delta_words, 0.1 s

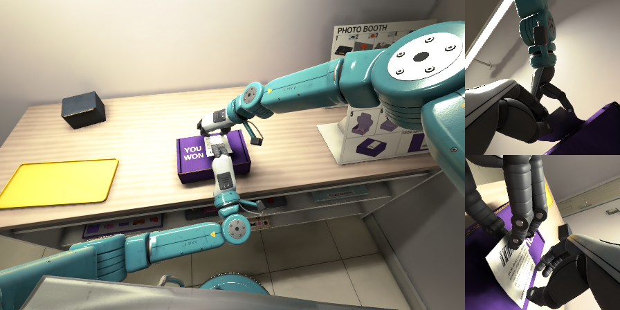R -57 470 425, -8 91 40, -100 -7 -4, 30, tips 15 25 125, 21 69 125, 4 69 125. L -40 463 339, -24 42 88, 13 91 -40, 0, tips 15 -42 123, 21 -52 124, 4 -54 125. Base. Head 5 54. Camera 564, 0 81 58, 100 0 0

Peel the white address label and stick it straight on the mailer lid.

R down 4 open 1t500500500i500500500m500500500 L right 0t502490496i499508497m500503499 B500500500 E500500
